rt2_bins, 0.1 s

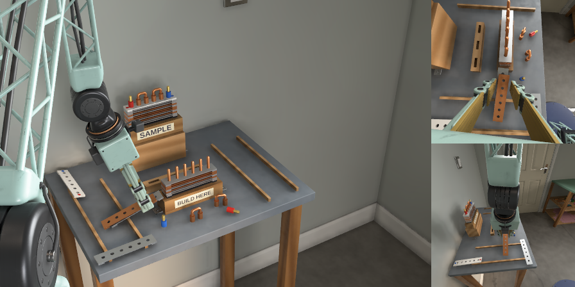R 557 -402 863, 0 -30 -95, -100 8 -2, 44. Base. Camera -597 18 1795, 74 -41 -53, -49 -87 -1

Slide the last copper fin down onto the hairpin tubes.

0 128 128 128 128 128 128 223 128 128 128
